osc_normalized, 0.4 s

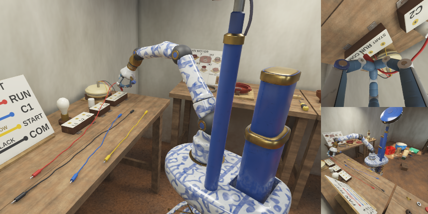R 730 -9 115, 50 21 -84, 54 69 49, 1, tips 0 -8 130, 9 2 133, -8 2 133. Base. Camera -370 763 542, 64 -66 -39, -71 -70 3

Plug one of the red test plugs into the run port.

[0.180, 0.011, -0.025, 0.435, -0.171, -0.351, 1.00, 0.000, 0.000, 0.000, 0.000, 0.000, 0.000, 0.000, 0.000, 0.000, 0.000, 0.000, 0.000]
